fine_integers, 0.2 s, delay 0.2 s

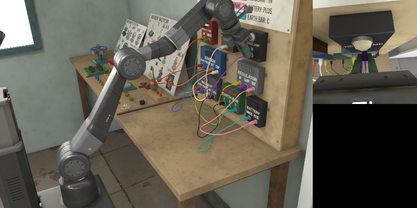R 751 -135 1175, 56 0 -83, 1 -100 0, 13. Base. Camera -46 -1096 1541, 36 83 -42, 91 -42 -6
75135,-13486,117514,30002,179,9278,1337,0,0,0

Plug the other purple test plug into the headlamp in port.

76482,-13466,117450,29984,137,9582,0,-28,-1,-3
